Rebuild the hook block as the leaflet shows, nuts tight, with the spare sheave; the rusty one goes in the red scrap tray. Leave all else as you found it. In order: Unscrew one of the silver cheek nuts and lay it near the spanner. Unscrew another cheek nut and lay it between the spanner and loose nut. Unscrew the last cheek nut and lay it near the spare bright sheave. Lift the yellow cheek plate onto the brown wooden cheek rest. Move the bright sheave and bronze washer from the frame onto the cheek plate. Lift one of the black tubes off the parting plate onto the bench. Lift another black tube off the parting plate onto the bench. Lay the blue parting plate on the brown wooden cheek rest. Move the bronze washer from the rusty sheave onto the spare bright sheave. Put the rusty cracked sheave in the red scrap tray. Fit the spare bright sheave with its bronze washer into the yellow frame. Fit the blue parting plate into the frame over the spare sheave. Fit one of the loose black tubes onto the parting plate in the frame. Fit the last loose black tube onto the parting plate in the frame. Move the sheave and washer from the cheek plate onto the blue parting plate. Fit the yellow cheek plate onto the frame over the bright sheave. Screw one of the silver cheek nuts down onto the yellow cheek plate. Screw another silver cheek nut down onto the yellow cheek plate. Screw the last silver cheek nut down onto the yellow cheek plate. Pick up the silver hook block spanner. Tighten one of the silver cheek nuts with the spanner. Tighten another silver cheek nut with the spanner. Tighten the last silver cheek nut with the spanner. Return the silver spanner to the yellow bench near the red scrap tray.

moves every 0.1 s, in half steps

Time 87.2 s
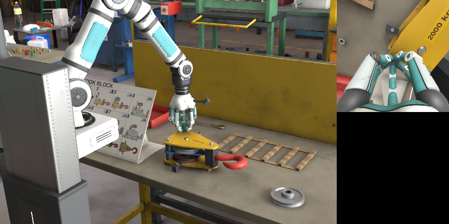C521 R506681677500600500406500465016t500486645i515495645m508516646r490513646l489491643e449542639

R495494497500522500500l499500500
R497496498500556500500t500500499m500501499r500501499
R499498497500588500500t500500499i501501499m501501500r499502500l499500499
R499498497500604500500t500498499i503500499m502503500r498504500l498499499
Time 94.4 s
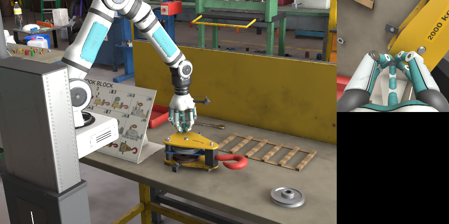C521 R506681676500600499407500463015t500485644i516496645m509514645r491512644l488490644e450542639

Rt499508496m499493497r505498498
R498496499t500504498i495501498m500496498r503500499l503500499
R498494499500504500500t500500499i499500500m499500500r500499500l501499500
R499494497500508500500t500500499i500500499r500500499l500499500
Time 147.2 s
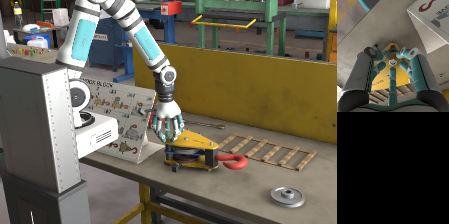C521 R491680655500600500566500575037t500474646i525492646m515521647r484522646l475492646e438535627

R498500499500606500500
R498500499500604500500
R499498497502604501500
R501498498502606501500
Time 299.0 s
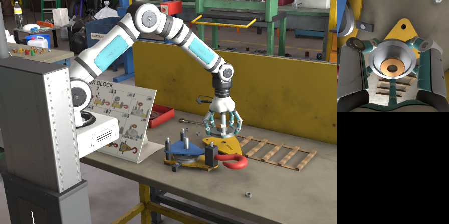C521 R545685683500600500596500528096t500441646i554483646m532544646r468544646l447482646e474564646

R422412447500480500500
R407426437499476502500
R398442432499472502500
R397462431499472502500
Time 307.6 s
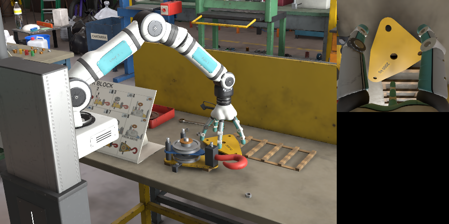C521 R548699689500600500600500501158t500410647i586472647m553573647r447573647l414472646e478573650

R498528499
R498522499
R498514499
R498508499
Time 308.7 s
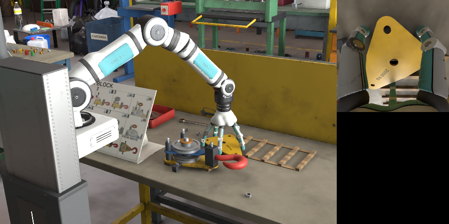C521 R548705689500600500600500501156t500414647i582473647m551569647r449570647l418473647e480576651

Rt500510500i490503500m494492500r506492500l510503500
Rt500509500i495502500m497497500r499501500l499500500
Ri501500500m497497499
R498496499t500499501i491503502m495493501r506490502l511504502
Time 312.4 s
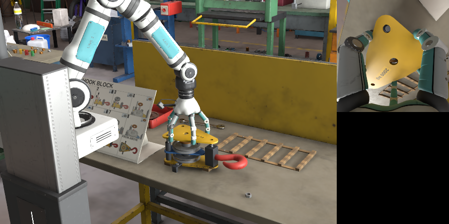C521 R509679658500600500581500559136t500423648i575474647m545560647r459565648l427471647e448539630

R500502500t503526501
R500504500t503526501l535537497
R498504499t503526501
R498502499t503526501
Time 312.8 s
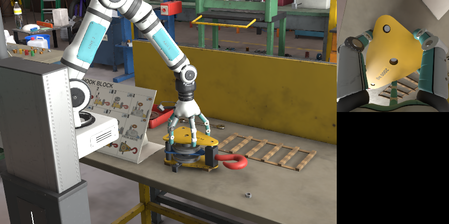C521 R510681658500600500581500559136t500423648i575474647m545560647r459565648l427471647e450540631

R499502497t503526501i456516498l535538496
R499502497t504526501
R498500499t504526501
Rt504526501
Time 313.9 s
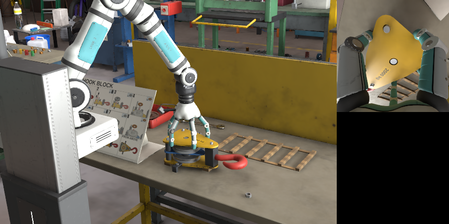C521 R510683658500600500580500559136t500423648i575474647m544560647r458564648l426471647e451541632

R495496501500504500500t504526501i455517498r502454497
R493496496500504500500t504526501
R494496494500500500500t504525501
R498494492500494500500t504526501i456517498
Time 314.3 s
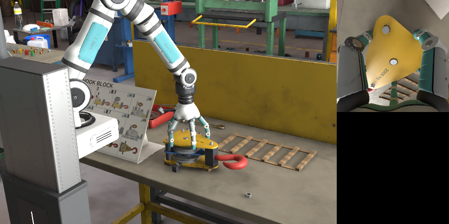C521 R509684658500600500582500558136t500423648i575474647m545560647r458565647l426472647e451541632

R500494493t504526501
R503494495500500500500t504526501
R505494496500502500500t504526501
R505494499499504497500t504526501
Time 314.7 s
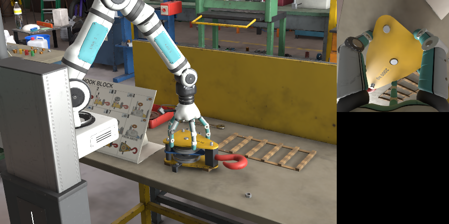C521 R510684658500600500581500558136t500424648i575474647m545560647r458565648l427472647e452542632

R503494502499500497500t504526501
R501494505501494498500t504525501
R501492503500494500500t504526501
R498492499500498500500t504526501
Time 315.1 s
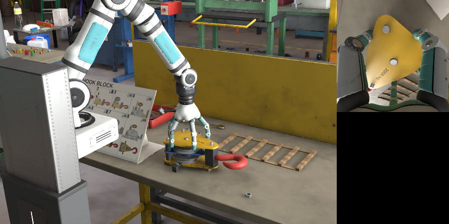C521 R510684658500600500581500559136t500423648i575474647m545560647r458564648l426471647e452542632

R499494497501500498500t504526501
Rt504526501
Rt504526501
R499492497500500500500t504526501
Rt504526501
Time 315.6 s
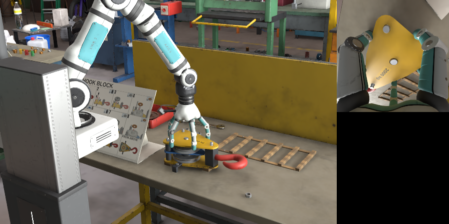C521 R510684658500600500581500558136t500423648i575474647m545560647r458565648l427472647e452542632

R498494499t504526501
R498498499t502513502i477509503m494476501r505475502l521518502
Rt500501500i500500501m500500501r500500501l500500501
Rt500499500i501500500m501500500r499500500l499500500
R498498499m501500500r498500500
Rt500499500r498500500l499501500
Ri500500501m501500500r498500500l499501500
Rt500495500i504499500m504503500r496503500l495500500
Rt500490499i508498500m507509499r491506499l490501500
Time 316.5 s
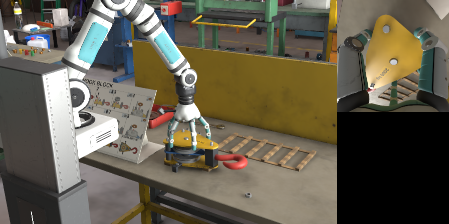C521 R510684658500600500581500559144t500419648i579473647m547563647r457568647l423470647e452542632

Rt500489499i507499500m507510499r491506499l490502500
Rt500494499m504507499r494503499l495502500
Ri500501500m501503500
Rt500501500
hold
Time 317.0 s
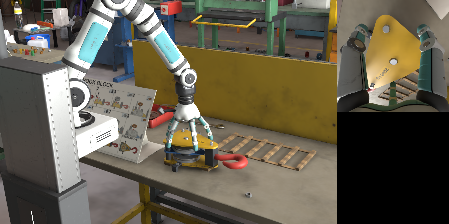C521 R510684658500600500581500559158t500410647i585472647m553573647r448573646l415472647e452542632

Rr499500500
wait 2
R498480499t500503500i497501500m498497500r502496500l503502500
R499460497t500507500i493502500m496494500r505493500l506503500
R499448497t500510500i491503500m494492500r506492500l509503500
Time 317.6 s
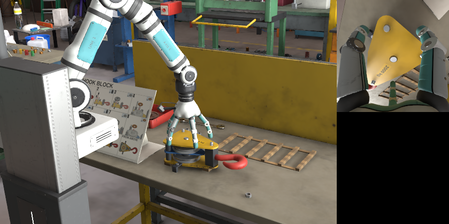C521 R510680658500600500581500559156t500413647i582473647m551570647r449569647l418473647e449540631

R501448494500498500500t500511500i490503500m494492500r506492500l510503500
R514452476500490500500t500509500i490503500m494492500r506492500l510503500
R529460455500480500500t500506500i490503500m494492500r506491500l510503500
R547470433500470500500t500505500i490504500m494492500r507491500l510503500
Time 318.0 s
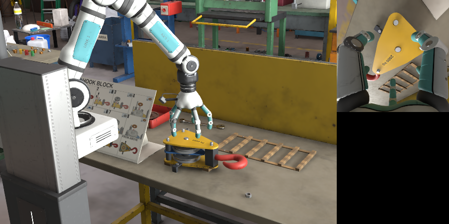C521 R513670653501600500576499565132t500426647i569477647m543559647r457559647l430477647e444537626

R559480417499464502500t500505500i490504500m494492500r507491500l510503500
R565488406499460502500t500507500i490504500m494491500r507491500l510503500
R568496403498456499500t500507500i489503500m494491500r507490500l510503500
R568504403498456499500t500508500i489503500m493491500r507490500l510503500
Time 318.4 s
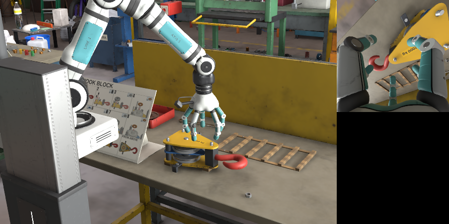C521 R527668634500600501554500584109t500433647i557482647m536549647r465548647l442481647e450539620

R566510405498458499500t500508500i489503500m493491500r507490500l510504500
R566518405498458499500t500509500i489504500m493491500r507490500l511504500
R565524406499458497500t500509500i489504500m493491500r507490500l511504500
R564534408499458497500t500509500i489504500m493491500r507490500l511504500
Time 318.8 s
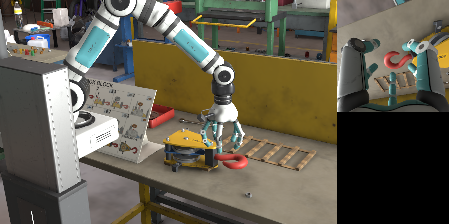C521 R541671614500600501525499597084t500444647i545486647m528539647r473537647l454485647e462545614

R563544410498460499500t500509500i488504500m493490500r507490500l511504500
R558558416498462499500t500510500i488504500m493490500r507491500l512504500
R552568424498466499500t500511500i488504500m493490500r507491500l512503500
R539576442499474497500t500511499i489503499m493490499r507491499l512503499
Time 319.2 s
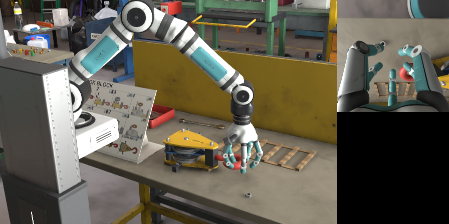C521 R554683595499600501497499600058t500456647i531490647m520528647r481526647l467490647e475557605

R525578462499482497500t500511499i494502499m496495499r503495499l507502499
R511564481498490499500t500511500i495501500m496495500r503496500l506502500
R504544493498496499500t500512500i497501500r501498500l504502500
R500520500t500504500m499498499r501499500l502501499
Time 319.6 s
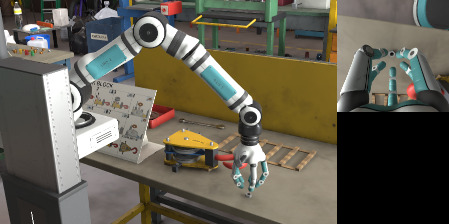C521 R558697590499600500488500599038t500470647i524492647m515521647r485520647l476492647e483567602

Rt500504498i492503497m495493497r504494497l508503497
Rt500501500i499500500m499499500r500499500l501500500
Rt500504501r500501501
Rt500503501i503499501
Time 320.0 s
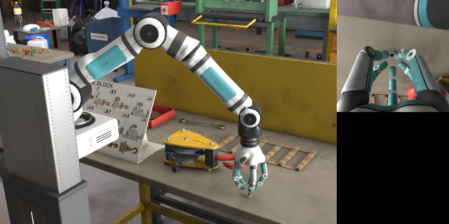C521 R558698590500600500488500599032t500473646i521493646m513518646r487518646l479493646e483567602

Rt500502499i498501499m498498499r502498499l502501499
Rt500501500i501500500m501500500r499500500l499500500
hold
hold
hold
Rm500501500r500501500
R497498501
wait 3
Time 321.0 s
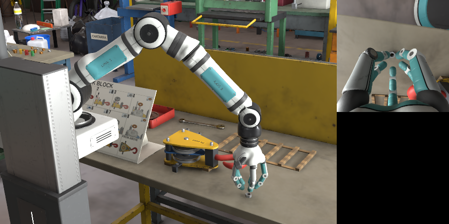C521 R558698590500600500488500599032t500476647i522493646m514519646r486519646l477493646e483567602

R499510497
R500522493
R499528495
R498526499
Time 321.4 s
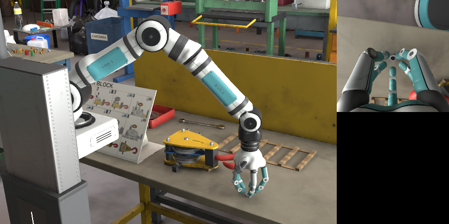C521 R558702589500600500488500599032t500476647i522493646m514519646r486519646l477493646e485570601

R497520501
R497514501
hold
hold
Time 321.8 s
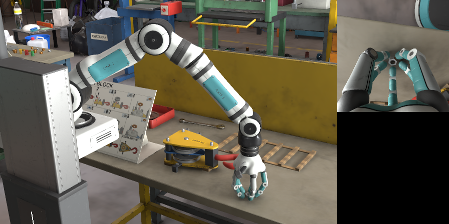C521 R558706589500600500488500599032t500476647i522493646m514519646r486519646l477493646e486572601

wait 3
Rt500504500i497501500m498497500r502498500l503501500
Rt500506500i496501500m497496500r503496500l504501500
Ri496501500l505501500
Rt500505500i496501500m497496500r503496500l505501500
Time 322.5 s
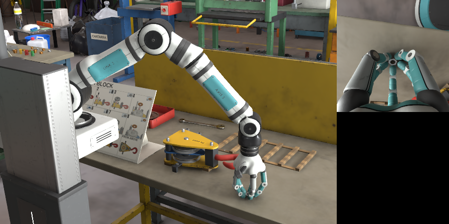C521 R558706589500600500488500599023t500481647i519494646m512516647r488516647l481494647e486572601

Rt500502499i499500499m499499499r501499499l501500499
Rt500505498i494502497m496495497r504495497l506502497
Rt500509495i488504493m492489493r507489493l512504493
Rt500513493i483506490m489485490r510485490l517506490
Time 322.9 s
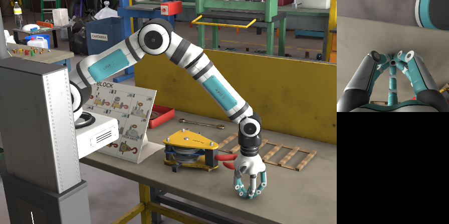C521 R558706589500600500488500599016t500484646i515495644m509513645r491513645l485495645e486572601

Ri485505492
Rr509487491
Ri487505493m491488492
Rt500508496i492503496m494492496r506491495l511504495
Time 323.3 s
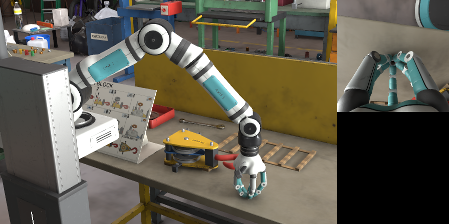C521 R558706589500600500488500599015t500485646i514495645m509512645r491513645l485495645e486572601

hold
R498488499m494492495
R497470501i491503495
R490450508500494500500
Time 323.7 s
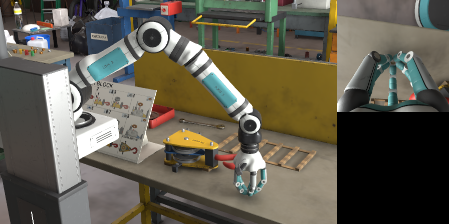C521 R558702589500600500488500599016t500485646i514495645m509513646r491514646l485495646e485570601

R477436519500486500500
R460432536500474500500t500507497i492503496m494493495r505491495l510503495
R442438554500460500500
R431446564500450500500i493502496r504492495
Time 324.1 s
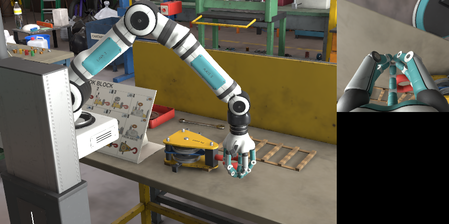C521 R549689598501600500465500594016t500484646i515495645m509513646r490513646l485494646e476558606

R427454568500448500500t500507496
R425462571500446500500
R424468573501446503500i492503496r505492495l510504494
R424472573501446503500
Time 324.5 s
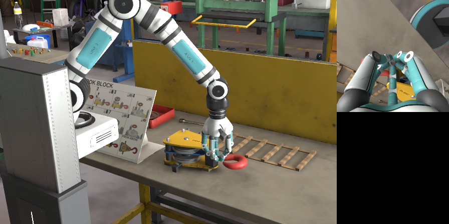C521 R533681614500600500431501572016t500484646i515495645m509513646r490513645l485495646e463546613

R424476573502446501500t500508495i491503495m494492494r506491494l511504493
R422480572500444500500i490503494r506490494l512504493
R422482572500444500500t500509495m493491494
R424484573502444501500t500510494i488504492m492489492r507488492l514505491
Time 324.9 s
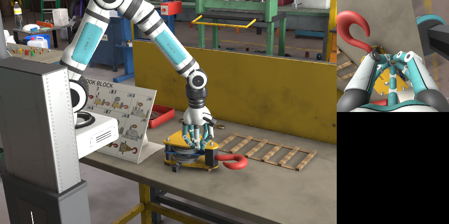C521 R516677630501600500408501538016t500485646i514495645m509513645r491513645l485495645e450539619

R424486573501446503500t500511494i486504492m491488491r508487491l516505490
R424488573501446503500r508486491
R424492573502444501500m491488492
R427496568502448501500l516506490
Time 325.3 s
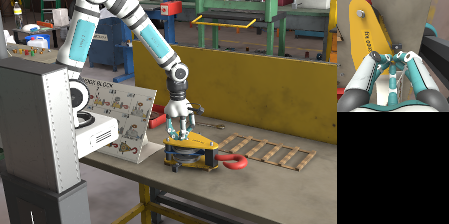C521 R500675646501600500400501497015t500485646i514495645m509512645r491513645l485494645e439535623

R436500560502454501500
R451504547502464501500
R467508532502476501500
R483508518502488501500
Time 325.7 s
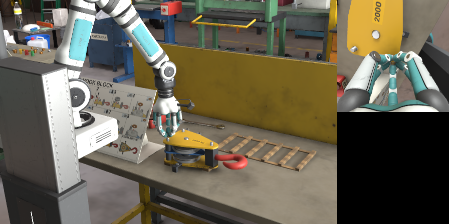C521 R490676655501600500403501474015t500485646i514495645m509512645r491513645l485495645e434534625

hold
hold
R499500497500500500500
hold
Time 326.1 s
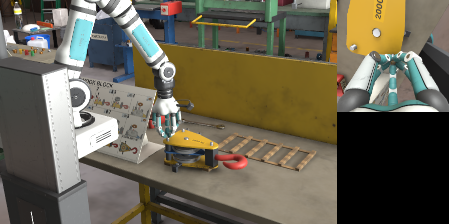C521 R490677655501600500404500473015t500485646i514495645m509512645r491513645l485495645e435534626

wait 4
R501500498
hold
hold
R501498498
hold
hold
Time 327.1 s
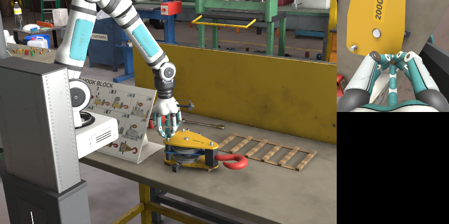C521 R490677655500600500404500473015t500485646i514495645m509512645r491513645l485495645e435534626

R501502498
R501506498
R501508498
R500510500
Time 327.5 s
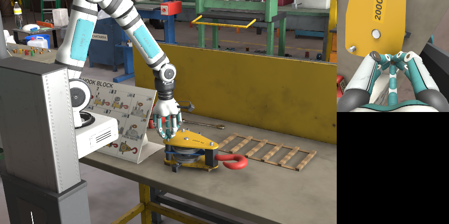C521 R491678655500600500404500473015t500485646i514495645m509512645r491513645l485495645e436534627

R500510500
R498508499
R499504497
hold
hold
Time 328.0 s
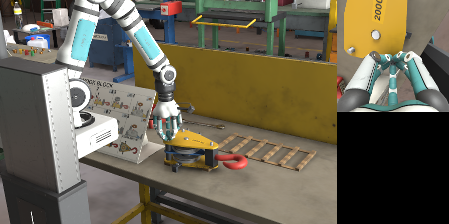C521 R491680655501600500404501473015t500485646i514495645m509512645r491513645l485495645e437535627

hold
R498500499499504502500
R498500499499510502500
R498500499500522500500
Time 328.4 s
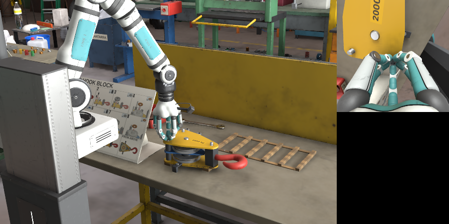C521 R491680655500600500402500479015t500485646i514495645m509512645r491513645l485495645e438535627

R498500499500554500500t499511494i486504491m490490492r507486492l517506489
R499500497500586500500
R499502497500602500500
R498502499500606500500
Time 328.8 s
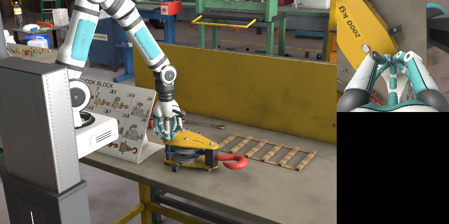C521 R491680655500600500409500541015t500485646i514495645m509512645r491513645l485495645e438535627

R498500499502606501500
R498500499502606501500
R498502499500606500500t499511494i487505492r506485491
R498502499499606502500
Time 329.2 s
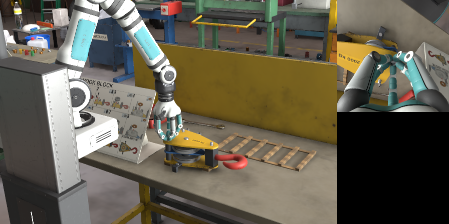C521 R491680655500600500464500593015t500485646i514495645m509512645r491513645l485495645e438535627

R498502499499606502500
R500502500500606500500
R500500500500606500500
R500500500500606500500
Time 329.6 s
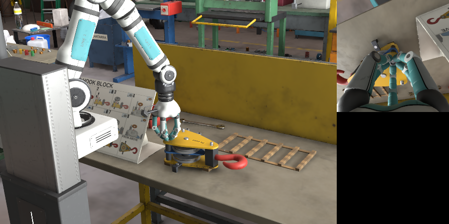C521 R491680655500600500541500591015t500485646i514495645m509512645r491513646l485495645e438535627

R500502500500604500500
R500502500500604500500
R501502498502606501500
R501502498502606501500
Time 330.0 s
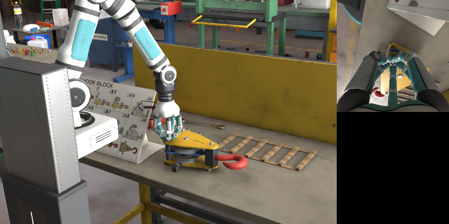C521 R491680655500600500593500536015t500485646i514495645m509512645r491513645l485495645e438535627

R501502498500606500500
R501502498500606500500
R501502498500606500500
R501502498500606500500
